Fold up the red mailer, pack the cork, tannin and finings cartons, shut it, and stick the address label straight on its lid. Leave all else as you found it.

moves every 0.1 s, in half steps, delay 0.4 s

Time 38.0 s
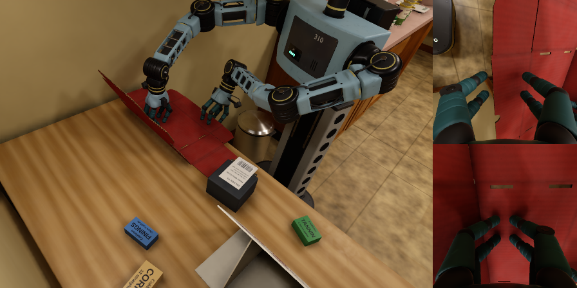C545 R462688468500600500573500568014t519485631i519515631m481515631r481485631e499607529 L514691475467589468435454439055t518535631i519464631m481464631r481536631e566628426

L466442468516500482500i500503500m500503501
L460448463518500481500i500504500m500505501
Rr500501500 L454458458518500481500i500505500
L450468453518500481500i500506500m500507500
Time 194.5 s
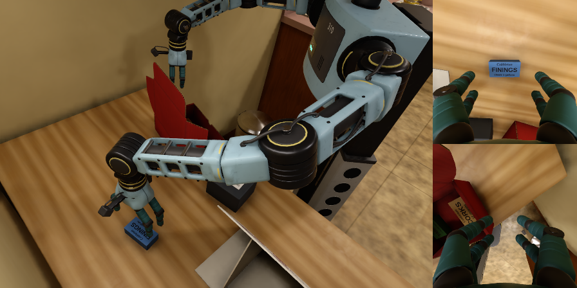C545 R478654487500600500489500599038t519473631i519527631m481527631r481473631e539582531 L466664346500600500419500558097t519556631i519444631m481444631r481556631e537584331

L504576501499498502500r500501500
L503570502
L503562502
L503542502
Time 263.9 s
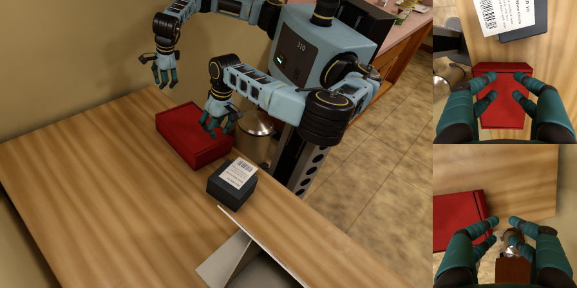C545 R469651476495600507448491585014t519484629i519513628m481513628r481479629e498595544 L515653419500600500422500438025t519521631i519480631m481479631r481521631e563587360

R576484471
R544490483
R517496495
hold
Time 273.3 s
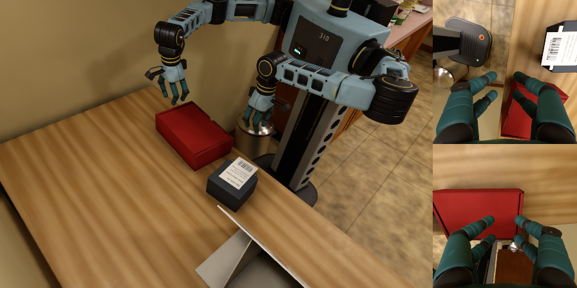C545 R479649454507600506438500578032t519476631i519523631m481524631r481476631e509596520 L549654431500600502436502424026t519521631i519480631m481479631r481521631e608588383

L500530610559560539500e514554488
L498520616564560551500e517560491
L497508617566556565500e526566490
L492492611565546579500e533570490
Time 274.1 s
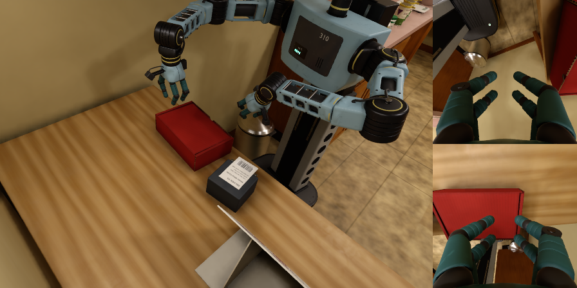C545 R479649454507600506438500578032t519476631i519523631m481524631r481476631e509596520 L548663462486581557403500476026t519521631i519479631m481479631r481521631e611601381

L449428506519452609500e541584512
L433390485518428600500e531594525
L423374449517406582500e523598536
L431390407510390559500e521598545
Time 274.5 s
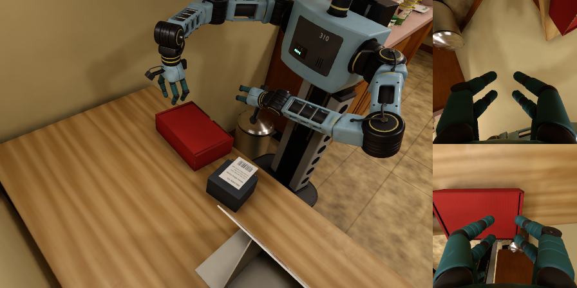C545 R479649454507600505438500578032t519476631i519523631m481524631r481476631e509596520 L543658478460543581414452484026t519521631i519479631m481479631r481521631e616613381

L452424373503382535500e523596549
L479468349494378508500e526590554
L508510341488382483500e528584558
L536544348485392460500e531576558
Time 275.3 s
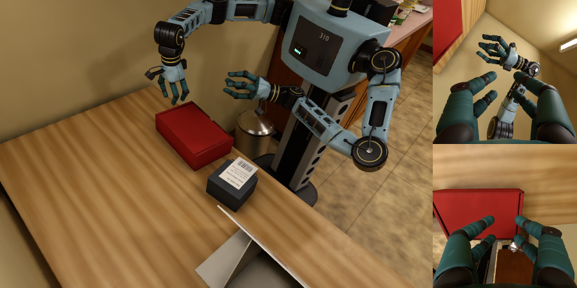C545 R479649454507600505438500578032t519476631i519523631m481524631r481476631e509596520 L525631450401489497511413451026t519521631i519479631m481479631r481521631e626641391

L591570449496458433500e521534542
L580558466497468442500e514526537
L565542480499478453500e511520529
L546528487499484469500e507514521
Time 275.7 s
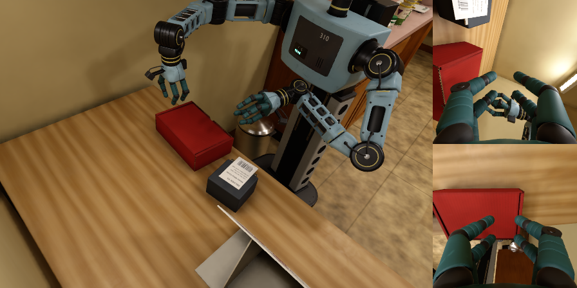C545 R479649454507600505438500578032t519476631i519523631m481524631r481476631e509596520 L537645427416521450499407463026t519521631i519479631m481479631r481521631e633651400

L527514495501490483500
hold
hold
hold
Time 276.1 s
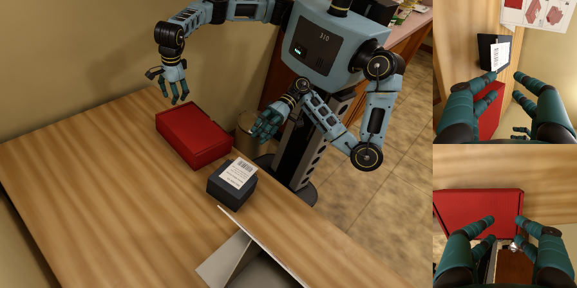C545 R479649454507600505438500578032t519476631i519523631m481524631r481476631e509596520 L552657419440546434474411462026t519521631i519479631m481479631r481521631e637655405

hold
hold
hold
L500500500
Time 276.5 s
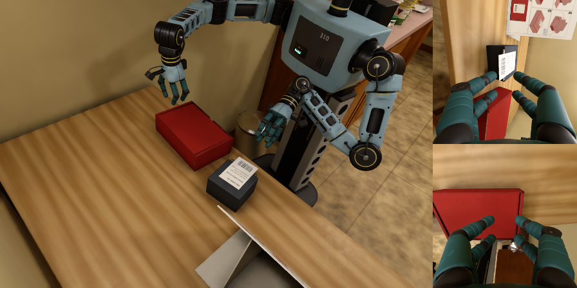C545 R479649454507600506438500578032t519476631i519523631m481524631r481476631e509596520 L555659419446550432469414460026t519521631i519479631m481479631r481521631e637657407

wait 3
L493528489488500509500
L486556479478500518500
L479572471473502522500
L478568467474502520500
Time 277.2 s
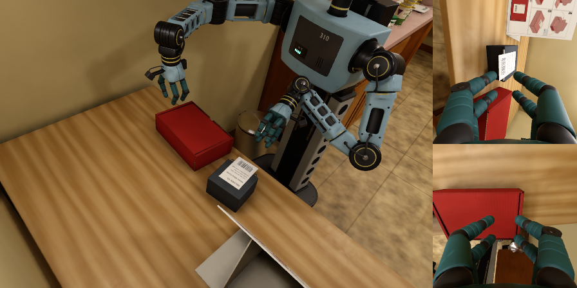C545 R479649454507600506438500578032t519476631i519523631m481524631r481476631e509596520 L555659419447550432469414460026t519521631i519479631m481479631r481521631e637657407

L473550463480502515500
L471532462487502510500
L472516465
L476506469
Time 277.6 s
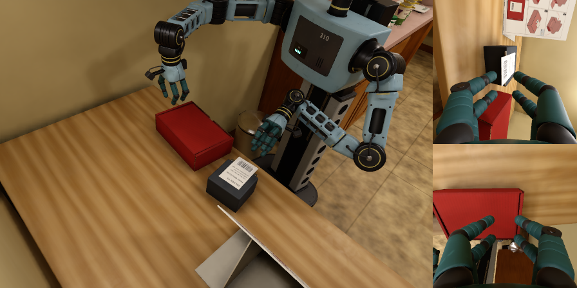C545 R479649454507600505438500578032t519476631i519523631m481524631r481476631e509596520 L552667415443537427477407471026t519521631i519479631m481479631r481521631e640656406

L481500472
L483498476
L488498483
hold
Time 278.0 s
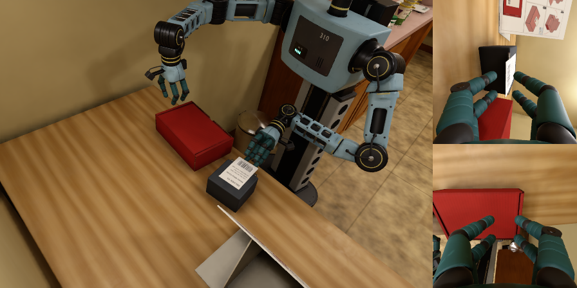C545 R479649454507600506438500578032t519476631i519523631m481524631r481476631e509596520 L547673408441527424483404479026t519521631i519479631m481479631r481521631e641655404

hold
hold
hold
Lt500494500i500506500m500505500r500495500
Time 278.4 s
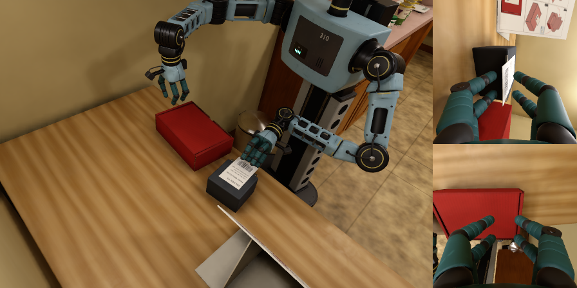C545 R479649454507600506438500578032t519476631i519523631m481524631r481476631e509596520 L544673404440527425483404479026t519521631i519479631m481479631r481521631e640654403

hold
Lt500494500i500506500m500505500r500495500
Lt500494500i500506500m500505500r500494500
Lt500494500i500506500m500505500r500495500
Lt500494500i500506500m500505500r500495500
Lt500494500i500506500m500505500r500494500
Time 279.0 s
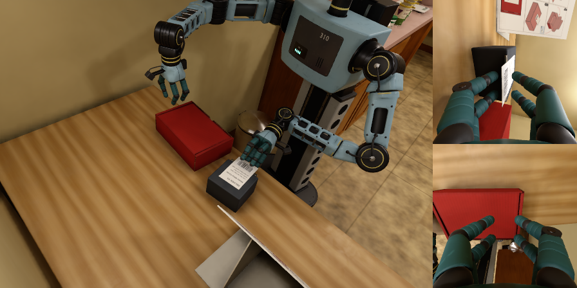C545 R479649454507600506438500578032t519476631i519523631m481524631r481476631e509596520 L544673404440528425483404479018t519517631i519483631m481482631r481518631e640653403

Lt500494500i500506500m500505500r500495500
Li500505500m500505500r500494500
Lt500499500i500501500m500505500r500495500
L503492502t500494497i500508496m500506497r500494497
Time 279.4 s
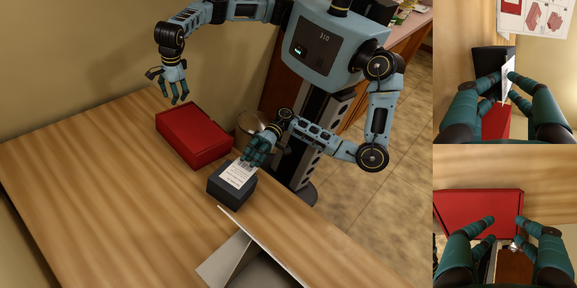C545 R479649454507600506438500578032t519476631i519523631m481524631r481476631e509596520 L544673404440528425483404479005t519510632i519489631m481488631r481512631e640653403

L505476507t500489494i500516491m500513493r500488493
L507456511503500500500t500486492i500521488m500518489r500482489
L512436517505500497500m500517491
L516424518507500495500m500516491
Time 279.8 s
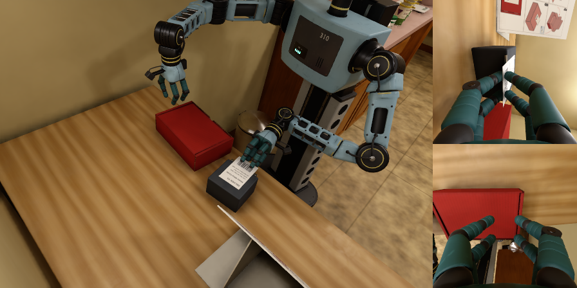C545 R479649454507600506438500578032t519476631i519523631m481524631r481476631e509596520 L544673404440528425483404479000t519507632i519492632m481492632r481507632e640654403

L515420517508500493500r500484491
L512434514t500488494
L508460509
hold
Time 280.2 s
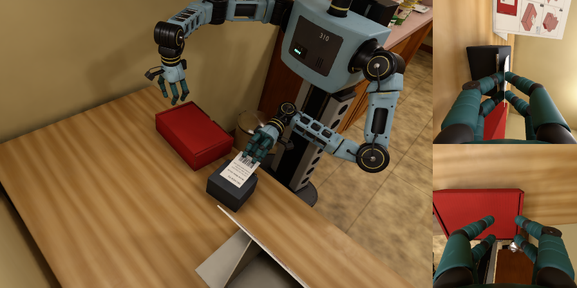C545 R479649454507600506438500578032t519476631i519523631m481524631r481476631e509596520 L545667405440529425482404477000t519505631i519494631m481494630r481505630e640653402

L502494501
hold
hold
R517498485 L476496537500508500500
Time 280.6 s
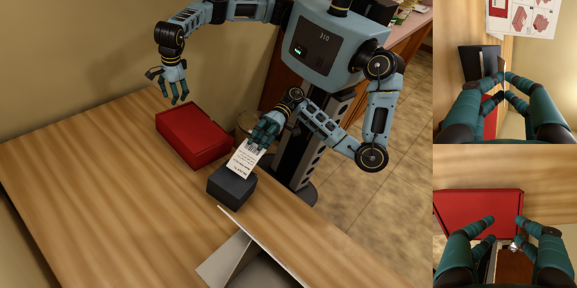C545 R479649454507600506438500578032t519476631i519523631m481524631r481476631e509596520 L547655408441534426479406474000t519505631i519494631m481494630r481505630e637653402

R528498471 L450492573500516500500
R527498473 L429488600500520500500
L423488607500518500500
L422490609500516500500
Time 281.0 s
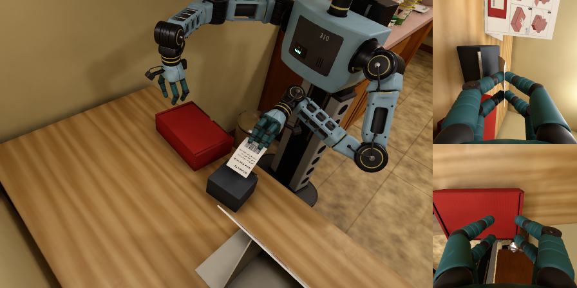C545 R479649454507600506438500578032t519476631i519523631m481524631r481476631e509596520 L547655408441534426479406474000t519505631i519494631m481494630r481505630e637653402

L420494608500514500500
L418496604500514500500
L417500602502514501500
R503500500 L415502601502514501500
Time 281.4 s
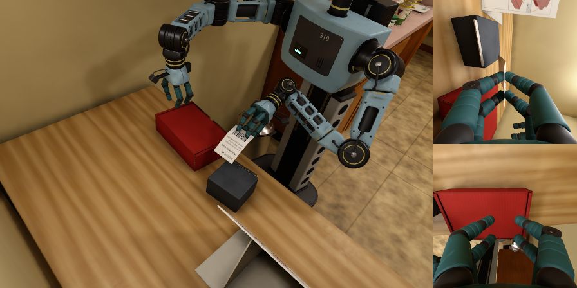C545 R482649450507600506438500578032t519476631i519523631m481524631r481476631e510596517 L536653422435534432477406476000t519505631i519494631m481494630r481505630e625656409

L419506594502514501500
L437518560502510497500
L460530525
L478538498505504494500
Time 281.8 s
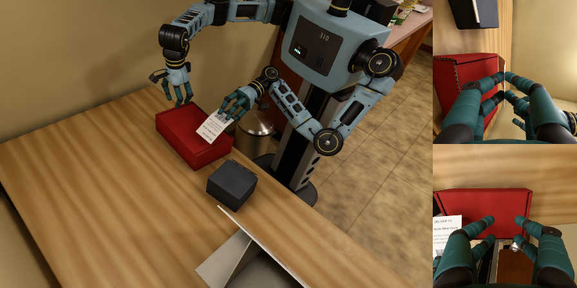C545 R482649450507600506438500578032t519476631i519523631m481524631r481476631e510596517 L519653442430534437475406478000t519505631i519494631m481494630r481505630e606656425

R508502496 L487540487507502495500
R526528480 L493538489509502492500
R545556462 L498532493510502490500
R561578449 L503528500514502483500
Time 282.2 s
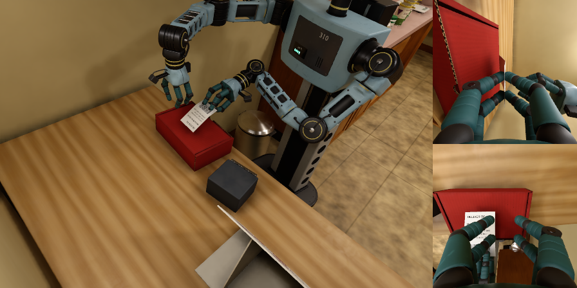C545 R482649450507600505438500578032t519476631i519523631m481524631r481476631e510596517 L509656452428535440473406479000t519505631i519494631m481494630r481505630e601655432

R563580445 L506522502517500478500
R545572462 L506514502515500481500
R525560481
R508544496 L503500502
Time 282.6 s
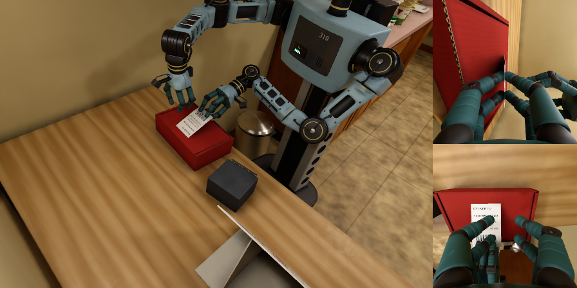C545 R485653447507600506438500578032t519476631i519523631m481524631r481476631e511598515 L507663451429541443468409475000t519505631i519494631m481494630r481505630e602655431

R504532501
R503518502
hold
hold
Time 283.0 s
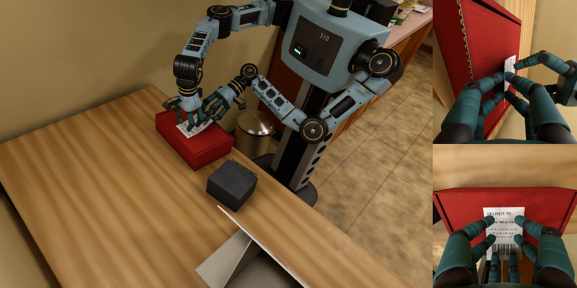C545 R493666440507600506438500578032t519476631i519523631m481524631r481476631e514604509 L508666451433552447459415467000t519505631i519494631m481494630r481505630e601655433

hold
Lt500494497i500511495m500508496r500492496
Lt500499500i500499500m500499500r500499500
Lt500502500i500498500m500498500r500502500
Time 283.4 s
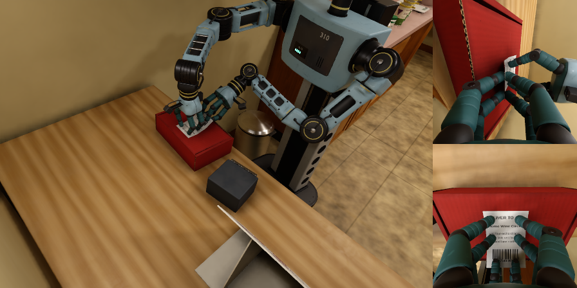C545 R494669440507600505438500578031t519476631i519524631m481524631r481476631e514605509 L508666451434553447459415467000t519505631i519494631m481494630r481505630e601655433

Rt500499501i500500501 Lt500504500i500496500m500496500r500504500
Rr500499500 Lt500512500i500490500m500490500r500511500
Lt500514500i500485499m500486500r500514500
Li500485498m500490500r500511500
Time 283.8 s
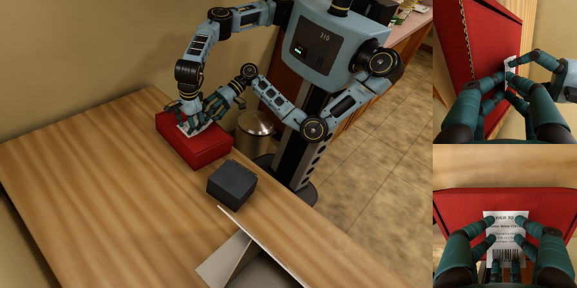C545 R494669440506600505438500578032t519476631i519524631m481524631r481476631e514605509 L508666451434553447459415467000t519506631i519494631m481493630r481506631e601655433

Li500489498
Rt500498501 Li500493498
Ri500501501 Li500495499
Li500496500
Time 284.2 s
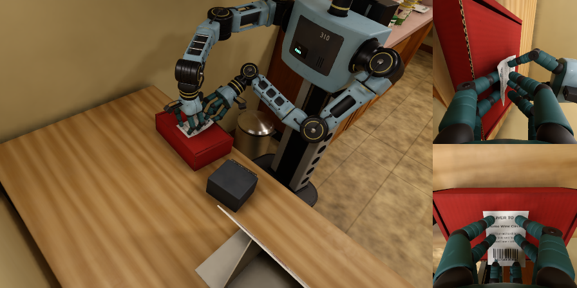C545 R494669440506600504438500578031t519477631i519524631m481524631r481476631e514605509 L508666451433553447459415467016t519516631i519484632m481484631r481515631e601655433

hold
Li500497501
Ri500501502 L502500501i500498501
L500498500i500499501
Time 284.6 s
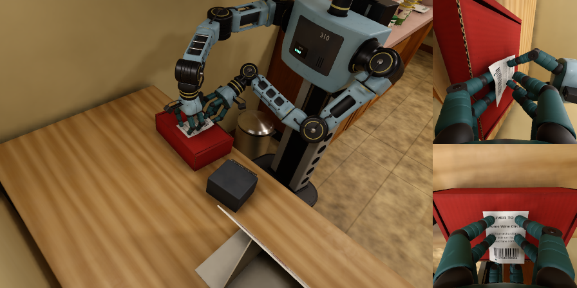C545 R494669440506600504438500578031t518476631i519524631m481524631r481476631e514605509 L507666451433552447459415467028t519521631i519476630m481479631r481521631e601655433

L501496498
Rt500498501 L501496498i500500501
L501496498i500501501
Ri500502501 L503496502i500502500
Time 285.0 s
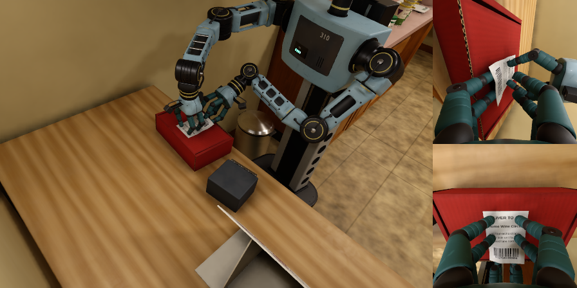C545 R494669440506600504438500578031t518476631i519524631m481524631r481476631e514605509 L508666451433552447459415467029t519521631i519476630m481479631r481521631e601655433

L511496509i500502500
L522496517i500502500
L537494527i500502499
Rt501498501 L550486537
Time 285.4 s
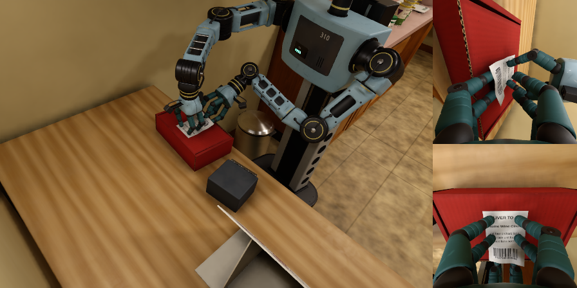C545 R494669440506600505438500578031t518476631i519523631m481524631r481476631e514605509 L508665451433553447459415467029t519521631i519476631m481479631r481521631e601655433

Ri500503501 L552480538
L552472541
L558458546
L550458540
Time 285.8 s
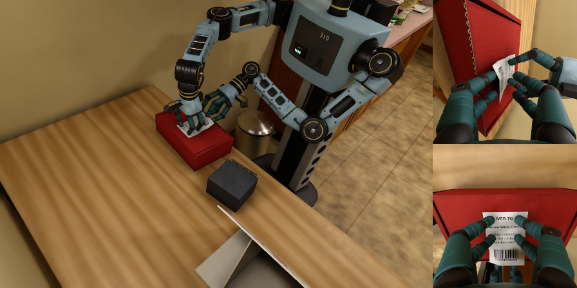C545 R494669440506600504438500578031t518476631i519523631m481524631r481476631e514605509 L511664453433552447459415467026t519521631i519478632m481479631r481521631e602656433

L531472525
Ri500503501
hold
Rt500497500
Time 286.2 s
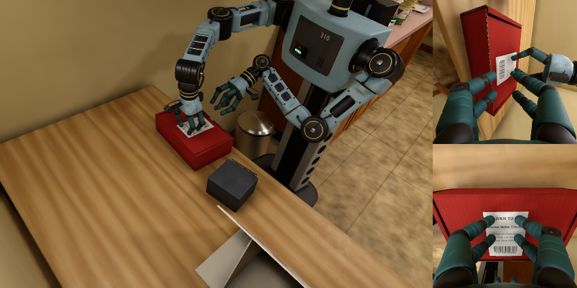C545 R494669440506600504438500578031t519476631i519524631m481524631r481476631e514605509 L520660461433552447459415467026t519521631i519479631m481479631r481521631e604657436

hold
hold
Rt501497501
Ri500504502 L498502499
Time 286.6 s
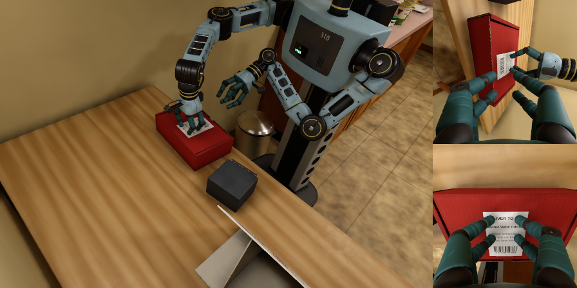C545 R494669440506600504438500578031t519476631i519524631m481524631r481476631e514605509 L524656464433553447459415467026t519521631i519479631m481479631r481521631e603657438

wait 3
R503516502496500505500
R504518501491500511500i500505502
R506518502491500511500t500498502
R504514501
R502496501 L500500497
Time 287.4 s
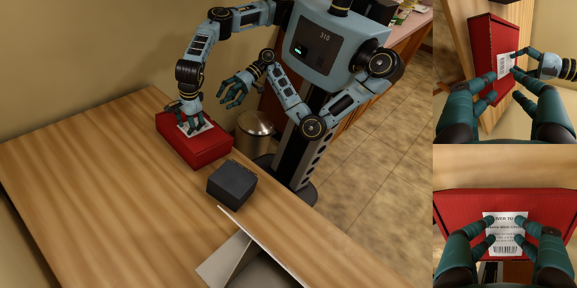C545 R494669440506600505438500578032t519476631i519523631m481524631r481476631e514605509 L524656464433553447459415467026t519521631i519479631m481479631r481521631e603657438

R505478504
R519472515t499496501
R539474528t499500499i500499499
R552488541i500497498
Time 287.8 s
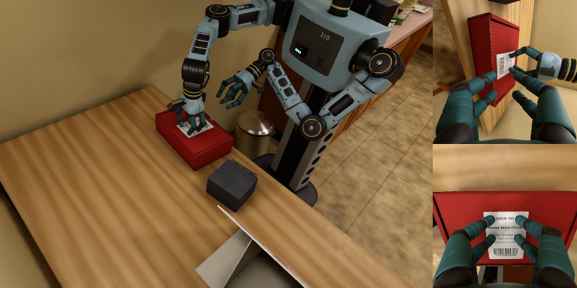C545 R494669440499600499438500578032t519477631i519524631m481524631r481476631e512605513 L524656464433553447459415467026t519521631i519479631m481479631r481521631e603657438

R552504541t500502498
R536518528t500501499
R517526514i500499500
R508530503
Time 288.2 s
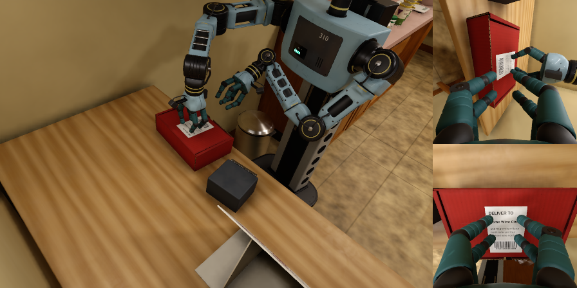C545 R496666441499600500438500578038t518474632i519527633m481524631r481476631e510603517 L523656463434553447459415467026t519521631i519479631m481479631r481521631e603657438

R503526500
R503518500
hold
R502516501m500499500r500501500
